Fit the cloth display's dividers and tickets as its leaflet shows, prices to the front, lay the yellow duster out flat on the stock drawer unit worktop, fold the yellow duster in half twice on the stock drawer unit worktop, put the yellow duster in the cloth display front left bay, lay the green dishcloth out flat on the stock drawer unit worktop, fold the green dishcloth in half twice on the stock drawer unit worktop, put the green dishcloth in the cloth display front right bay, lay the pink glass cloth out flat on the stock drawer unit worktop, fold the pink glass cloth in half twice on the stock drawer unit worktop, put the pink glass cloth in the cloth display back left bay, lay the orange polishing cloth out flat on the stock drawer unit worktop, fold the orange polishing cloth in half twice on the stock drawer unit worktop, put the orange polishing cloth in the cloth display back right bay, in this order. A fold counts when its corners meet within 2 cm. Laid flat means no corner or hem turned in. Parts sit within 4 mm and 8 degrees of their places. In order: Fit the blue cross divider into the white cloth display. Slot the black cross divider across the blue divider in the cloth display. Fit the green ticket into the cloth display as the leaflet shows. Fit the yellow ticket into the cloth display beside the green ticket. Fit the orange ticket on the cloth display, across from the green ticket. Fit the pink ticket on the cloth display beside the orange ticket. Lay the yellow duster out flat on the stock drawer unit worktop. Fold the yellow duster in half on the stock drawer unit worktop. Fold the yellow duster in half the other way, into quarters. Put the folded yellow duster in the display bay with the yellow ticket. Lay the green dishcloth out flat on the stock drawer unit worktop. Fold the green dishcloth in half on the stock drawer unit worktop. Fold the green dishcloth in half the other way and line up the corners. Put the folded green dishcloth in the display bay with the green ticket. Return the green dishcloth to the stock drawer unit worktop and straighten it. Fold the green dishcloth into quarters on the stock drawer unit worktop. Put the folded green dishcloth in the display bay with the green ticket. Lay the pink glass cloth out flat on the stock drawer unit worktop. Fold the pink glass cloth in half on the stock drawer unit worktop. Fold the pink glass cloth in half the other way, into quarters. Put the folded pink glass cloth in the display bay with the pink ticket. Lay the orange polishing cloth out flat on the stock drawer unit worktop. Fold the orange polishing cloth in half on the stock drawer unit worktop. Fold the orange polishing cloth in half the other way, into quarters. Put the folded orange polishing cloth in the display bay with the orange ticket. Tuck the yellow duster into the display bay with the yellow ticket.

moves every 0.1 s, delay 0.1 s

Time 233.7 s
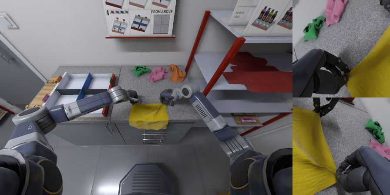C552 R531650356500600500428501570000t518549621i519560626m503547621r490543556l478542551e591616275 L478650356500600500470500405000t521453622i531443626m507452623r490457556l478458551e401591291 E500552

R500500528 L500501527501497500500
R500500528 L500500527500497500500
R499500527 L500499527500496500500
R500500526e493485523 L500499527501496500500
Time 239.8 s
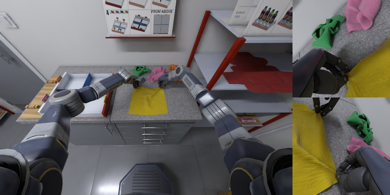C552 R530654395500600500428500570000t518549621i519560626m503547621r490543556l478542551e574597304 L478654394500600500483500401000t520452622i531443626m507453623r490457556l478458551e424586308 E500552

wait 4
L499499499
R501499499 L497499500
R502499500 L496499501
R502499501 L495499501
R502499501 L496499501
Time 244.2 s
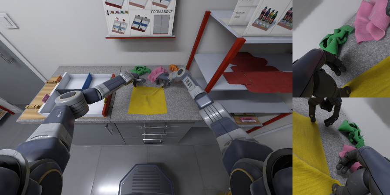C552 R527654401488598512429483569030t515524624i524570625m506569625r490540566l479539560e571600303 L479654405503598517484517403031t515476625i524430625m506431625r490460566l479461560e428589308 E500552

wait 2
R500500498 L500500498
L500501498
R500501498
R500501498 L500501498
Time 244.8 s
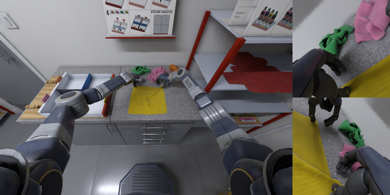C552 R527654401488598512429483569030t515524624i524570625m506569625r490540566l479539560e571600303 L479654405503598517484517403030t515476624i524430625m506431625r490460566l479461560e428589308 E500552

R502501498
R504502498 L499501499
R506501498
R507501498t500498501 L498501499
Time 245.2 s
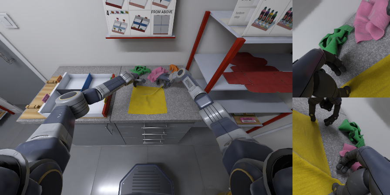C552 R528654401488598512429483569028t515526624i524570625m506569625r490540566l479539560e571600304 L479655405503598517484517403030t515475624i524430625m506431625r490460566l479461560e428589308 E500552

R507501498
R507501498t500497501 L498502499
R507502497t499496501
R507501497t499495501 L498501499
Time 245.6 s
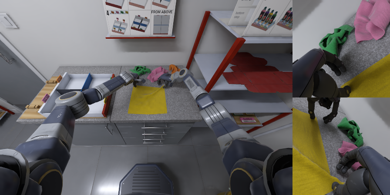C552 R531654401488598512429483569027t516527624i524570625m506569625r490540566l479539560e572600303 L479655405503598517483517403030t516475624i524430625m506431625r490460566l479461560e428589308 E500552

R507501498t498494501 L498501499
R506501498 L498501499t499501500
R505502498t498494500
R504502498 L498502499
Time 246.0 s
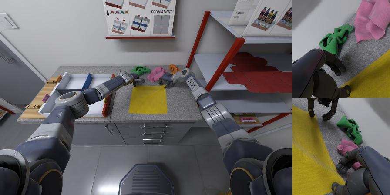C552 R534654400488598512429483569029t516526625i524570625m506569625r490540566l479539560e574601303 L478655405503598517484517403029t516475624i524430625m506431625r490460566l479461560e428589308 E500552

R503501498 Lt499502500
Rt498495501
hold
Lt498503501
L499501499
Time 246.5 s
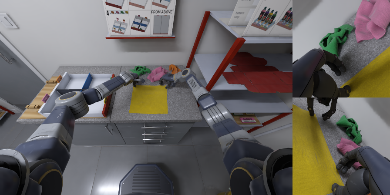C552 R535654400488599512429483569030t515524624i524570625m506569625r490540566l479539560e574601302 L478655405503598517484517403029t515475624i524430625m506431625r490460566l479461560e428589308 E500552

R501497498 L499497498
R501493498 L499492498
R500487499 L499486499
R499482498t501502500 L500482499t501499500
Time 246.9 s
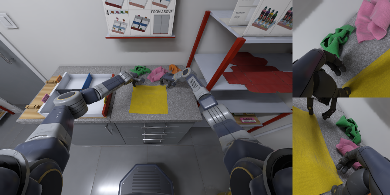C553 R535652400488599512429483569034t514520625i524570625m506569625r490540566l479539560e575600301 L478652404503599517484517403032t514477625i524430625m506431625r490460566l479461560e426588307 E500552

R499482498t501503499 L500483498
R500486498t501504499 L500486498
R500492498 L500492499
hold
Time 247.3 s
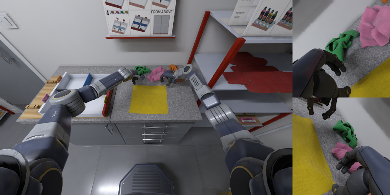C552 R535646400488599512429483569030t515524624i524570625m506569625r490540566l479539560e577600302 L478646405503598517484517403031t515476625i524430625m506431625r490460566l479461560e425586308 E500552

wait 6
R499499499
hold
hold
R500498498
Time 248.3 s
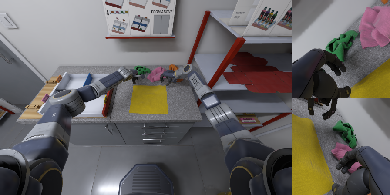C552 R535646400488599512429483569030t515524624i524570625m506569625r490540566l479539560e577599302 L478646405503598517484517403031t515476625i524430625m506431625r490460566l479461560e425586308 E500552

R500499498500502500500 L500500498
R500501498499505500500 L500501497499499501500
R500502499498509499500 L499502497498499501500
R499502499497512498500 L499502497497499500500
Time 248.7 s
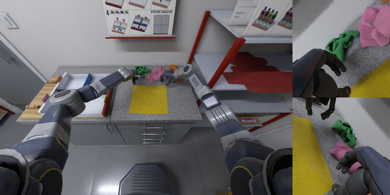C552 R535647400489599512433484573030t515524624i524570625m506569625r490540566l479539560e577600301 L478647404502599516484516403031t515476625i524430625m506431625r490460566l479461560e426586308 E500552

R499502499497514499500 L499502497497499500500
R499503499497515499500 L500503496497498501500
R499503499497515498500 L499503496496498501500
R499503499497514498500 L500503497496499500500
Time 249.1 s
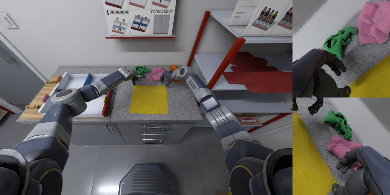C552 R535648400493599509450489586030t515524624i524570625m506569625r490540566l479539560e577601300 L478649403501599511486511402031t515476625i524430625m506431625r490460566l479461560e427586309 E500552

R499503500497514498500e498496504 L500503497497499500500
R499503500497515499500 L499503497497498501500
R499502500497515499500 L499502497496498501500
R499503499497515498500 L500502496496499501500
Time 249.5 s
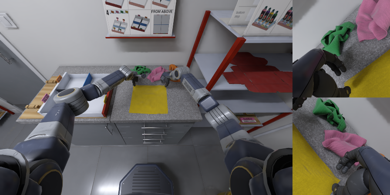C552 R535649400496600506467494594030t515524624i524570625m506569625r490540566l479539560e577600301 L477650402501600506488506401031t515476625i524430625m506431625r490460566l479461560e429586309 E500552

R500504499497514498500 L500504496497499500500
R500506499497512499500 L499506496497499500500
R499508498498509499500 L499508496498499501500
R499508497 L500509497
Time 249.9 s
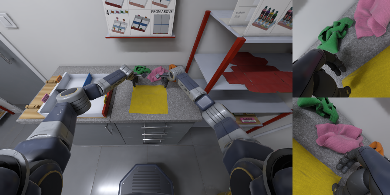C552 R535652400499600501487499599030t515524624i524570625m506569625r490540566l479539560e574600303 L477652401500600501490501401031t515476625i524430625m506431625r490460566l479461560e431586310 E500552

R500507497 L500507497e505500501
hold
hold
hold
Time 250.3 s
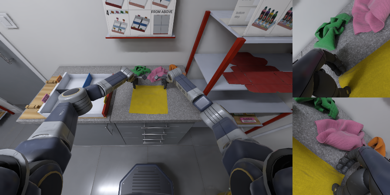C552 R535655400500600501491499600030t515524624i524570625m506569625r490540566l479539560e572601302 L477655401499600500490500400031t515476625i524430625m506431625r490460566l479461560e432586310 E500552

R500500498 L500500499
R500501498 L500501499
R500502499 L500502498
R500503499 L500503498
Rt501501500m500499499 Lt501496499m500501500
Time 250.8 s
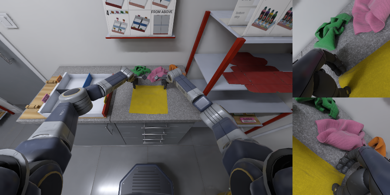C552 R535655400500600501491499600030t515524624i524570625m506569625r490540566l479539560e572601303 L477655401499600500490500400030t515476625i524430625m506431625r490460566l479461560e432586310 E500552

R500503499t501512497i499494499m500493498r500500499l500500498 Lt501487497i499505499m500505498r500499499l500500499
Rt501501500i500499500m500499500r499500500l501500500 L500504499t503476492i499511497m500511496r500500497l501500497
R500503499t502514497i499493499m500493498r500501499l500500499 Lt503471489i498515496m500514495
Rt503524492i499488497m499488496r500500497l501500497 Lt502481493i499510497m500509497r500500497l501499497
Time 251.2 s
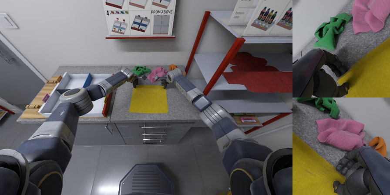C552 R535656400500600501491499600020t515531623i523566625m506565624r490540565l479539559e572601303 L478656401499600500490500400013t516464622i523435624m506436623r490460565l479461558e433587311 E500552

R501503498t503527490i498486496m499486495l501500497 L499502498t500496500i500504500m500503500r500500497l501500497
Rt501515494i499491497m500492497r500500497 Lt500501502i500502501m500500501l500500498
R501502498t500504499i500496499m500497500r500500497l501500498 Lt499504503i500501501r500500497l500500498
R501503499t500499501i500498500m500499501l500500498 Lt499505503m500500502l500500498
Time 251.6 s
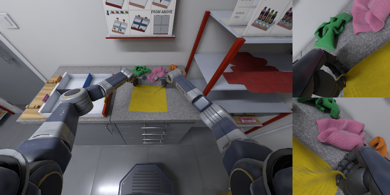C552 R535656400500600501491499600000t517545619i522559623m506557622r490540562l479539556e572601303 L478656401500600501490501400000t516455620i523441624m506442623r491460561l479461555e433587310 E500552

R500503499t499496502i500500501m500500501r500500497l500500498 L499504498t499505503i501500501m500499502r499499497l500499498
Rt499495503r500500497l500500498 Lt500504502i501499501r499499499
Rt499495503i501502502m500501501r500501498l500501498 Lt500504501r499498500l500499500
Rt499495502m500501501l500501499 Lt500504501r500499501l500500501
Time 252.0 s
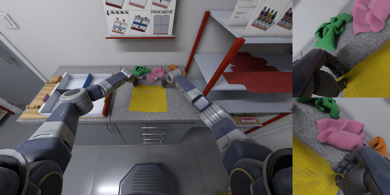C552 R535656401500600501491499600000t516542621i522558623m506557623r491540558l479539553e572601303 L477656402500600501490501400002t516458622i523442624m506441624r490459558l479460553e433587311 E500552

Rt499492502i501503501m500502501r499500503l500500502 Lt499507502i500497501m500498501r500500502l500500502
R500505498t499490502i501505501m501504501l500499505 Lt499509502i500496501m500496501r500503504l501501505
Rt499489502m501505501r500500507 L500504498t499510502i501495501r500501506l500501505
R501504498t499489503i501505501m500505501r500500505 L500504498t500511502i501495501m500496501l500500503
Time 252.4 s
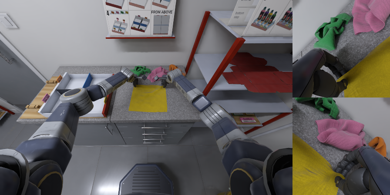C552 R534656401500600501491499600006t515539622i523560624m506560624r490540561l479539556e572601303 L477656402499600501490501400007t515462623i523440625m506439625r490460562l479460556e433587311 E500552

Rt500489503i500505501m500504501r500501503l500500502 Lt500510502i501496501m500497501r500499503l500500502
Rt500497501i500501500m500499500r500500502l500500502 Lt500502501i500499500m500501500
Rt501510497i499493498m500493497r500500499l500501500 L499504497t501491498i499504499m500505498r500500499l501500500
R500504498t502521492i498487496m499487495r500500497l501501498 Lt503481493i498510497m499510496r500500497l501500497
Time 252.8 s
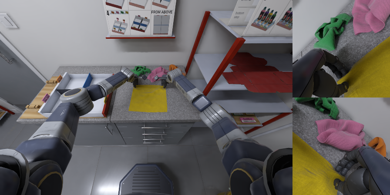C552 R535656401500600501491499600014t515535623i524564625m506563625r490540565l478539559e572601303 L478656402499600501490501400013t515466623i524437625m506437625r490460565l478460559e433587311 E500552

Rt503527488i498485495m499486494 L499503499t503476490i498512496m499511495
Rt503523488i498488495m499489494r500500497l501501498 Lt503476488i498513495m499512494r500500497
Rt504524487i498488495m499488494r500500497l500500498 L499502498t503476487i498512495m500511494r500500497l500500498
R501503498i498487495l500500498 L499503498t504476487i498513495m500511494l500500498
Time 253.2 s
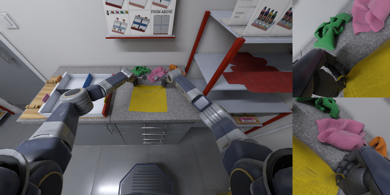C552 R535656400500600501491499600000t516544620i523556623m505556622r490540562l479540556e572601303 L477656401499600500490500400000t516455621i523443623m505445622r490460562l479460556e433587310 E500552

Rt504524487m500488494r500500497l500500498 Lr500500497l500499498
Rt503523488m501489495l500501498 Lt503478488m499511495r500499497l500499498
Rt503522489i498487495r500501497l500501498 Lt503480490i499512496m499510496l500499498
R500504499t503525487i497486494m500488494l500501498 L499504498t504476487i498514495m499512494r500499498l500499498
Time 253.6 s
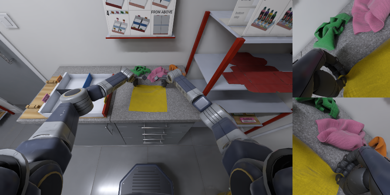C552 R535656401500600501491499600000t516545621i523557624m506554623r490540559l479541553e572601303 L478656402500600501490501400000t516455621i522443624m506445623r490459558l478459553e433587311 E500552

Ri497485494m499487493l500501498 Lt504475486i498515494m499513493r500499498l500499498
Rt503526486r500501499 Lt504474486
Ri498484494 Lr499499499
Rr499501499 Lm502511495r499498499
